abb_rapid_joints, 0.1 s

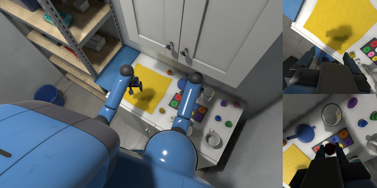R joints 18 17 91 -7 -101 31, 525 -385 156, 7 -15 -99, -77 -64 4, 36. L joints -24 25 85 0 -110 24, 533 14 190, 0 0 -100, 0 -100 0, 94. Torso joints 804. Base. Camera 27 -199 1246, 40 13 -91, 7 -99 -11
T_ROB_R: MoveAbsJ [17.9,16.9,90.9,-6.8,-101.3,30.7], vmax, fine, tool0;
T_ROB_R: g_MoveTo 36.2;
T_ROB_L: MoveAbsJ [-24.1,25.4,84.9,0.0,-110.2,24.1], vmax, fine, tool0;
T_ROB_L: g_MoveTo 94.0;
Set_torso [804.4];
Set_base [0.0,0.0,0.0];

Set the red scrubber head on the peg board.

T_ROB_R: MoveAbsJ [18.1,17.4,90.5,-7.0,-101.9,30.4], vmax, fine, tool0;
T_ROB_R: g_MoveTo 26.0;
T_ROB_L: MoveAbsJ [-24.0,26.0,84.2,0.0,-110.4,24.0], vmax, fine, tool0;
Set_torso [802.0];
Set_base [0.2,-0.1,0.0];
